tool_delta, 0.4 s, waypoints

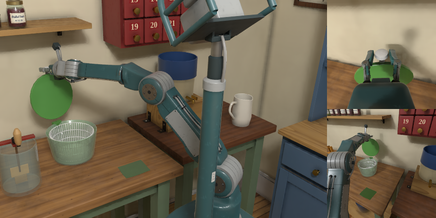R -478 429 1417, -74 18 65, 66 1 75, 35. Camera 786, 1 39 92, 100 -2 0

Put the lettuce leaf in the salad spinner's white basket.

R500500494501499498515
